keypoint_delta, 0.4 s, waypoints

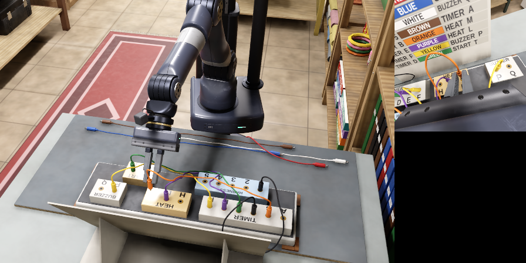R -110 775 749, -14 72 -68, -98 0 20, 11. Base. Camera 1022, 0 64 77, 100 -1 0

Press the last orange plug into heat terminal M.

R500509500490501502511501498
